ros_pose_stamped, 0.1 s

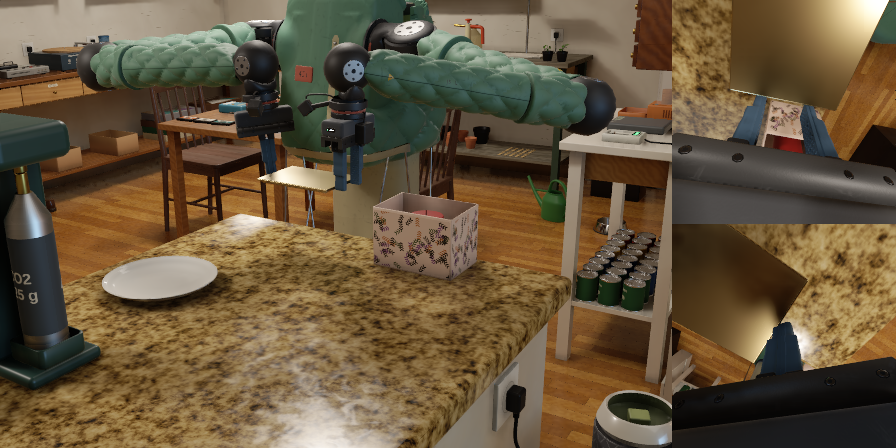R 666 245 150, 0 11 -99, 70 -71 -8, 0. L 666 429 151, 0 -2 -100, -100 1 0, 40. Camera 1833 1196 533, -78 -54 -32, -56 83 -3
right_pose: {position: {x: 0.6660, y: 0.2448, z: 0.1500}, orientation: {x: -0.925, y: -0.376, z: -0.023, w: 0.052}}
right_gripper: {position: 0.0000}
left_pose: {position: {x: 0.6659, y: 0.4286, z: 0.1505}, orientation: {x: 0.705, y: -0.709, z: 0.008, w: 0.009}}
left_gripper: {position: 0.0403}

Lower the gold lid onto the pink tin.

right_pose: {position: {x: 0.6565, y: 0.2981, z: 0.1552}, orientation: {x: -0.922, y: -0.380, z: -0.029, w: 0.076}}
left_pose: {position: {x: 0.6570, y: 0.4703, z: 0.1545}, orientation: {x: 0.704, y: -0.710, z: 0.014, w: 0.015}}
left_gripper: {position: 0.0400}
